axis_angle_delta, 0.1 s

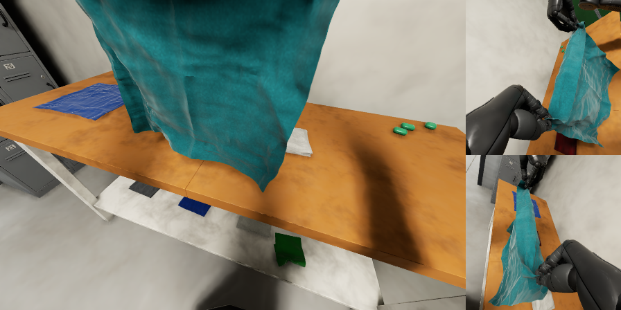R 406 -112 1285, 2 1 -100, 88 47 3, 0, tips 13 41 125, 21 51 126, 1 50 126, -13 47 122, -27 49 109. L 553 166 1294, 23 -12 -97, -23 96 -18, 0, tips 16 -41 125, 21 -51 126, 3 -46 125, -12 -47 121, -27 -49 110. Head -10 30. Camera 202 -16 1216, 71 -15 -68, -17 -99 4

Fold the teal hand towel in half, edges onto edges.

right position: 0.0 0.0 -0.1; rotation: -0.80 0.59 -0.08 0.1; thumb: 0.7 3.7 -1.8; index: -0.2 -2.0 -0.9; middle: 0.3 -1.2 -0.6; ring: 0.0 0.0 0.0; little: 0.0 0.1 0.0
left position: -0.1 0.0 0.0; rotation: 0.22 -0.27 0.94 0.2; thumb: 0.4 -3.4 -1.8; index: -0.3 2.1 -1.0; middle: 0.2 0.9 -0.5; ring: 0.0 0.0 0.0; little: 0.0 0.0 0.0
head: -0.1 0.0
